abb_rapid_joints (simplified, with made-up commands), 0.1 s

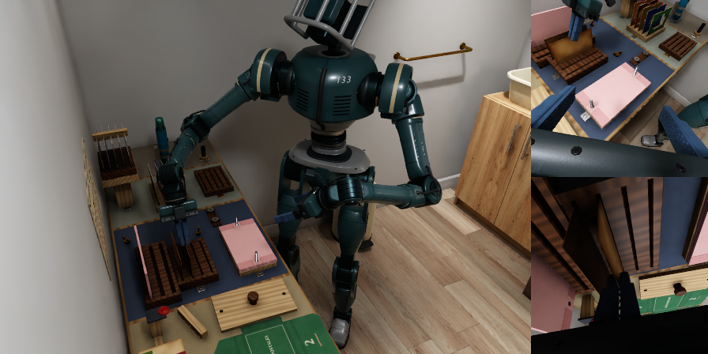R joints 37 44 -38 82 66 -68 -27, 558 -286 109, 33 32 -89, -69 72 0, 4. L joints 34 26 -38 102 -95 76 -54, 427 2 223, -7 -82 -57, -99 14 -7, 110. Torso joints 493. Base. Camera 1362 322 980, -77 -32 -55, -38 92 -1
T_ROB_R: MoveAbsJ [36.6,44.2,-37.7,81.6,65.8,-67.6,-26.7], v10, fine, tool0;
T_ROB_R: g_MoveTo 3.8;
T_ROB_L: MoveAbsJ [34.4,25.9,-37.6,101.6,-94.5,75.5,-54.3], v10, fine, tool0;
T_ROB_L: g_MoveTo 110.0;
Set_torso [492.7];
Set_base [0.0,0.0,0.0];

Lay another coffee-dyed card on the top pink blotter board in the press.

T_ROB_R: MoveAbsJ [36.6,44.3,-37.7,81.8,65.8,-67.8,-26.6], v10, fine, tool0;
T_ROB_R: g_MoveTo 0.0;
Set_base [0.0,0.2,0.0];
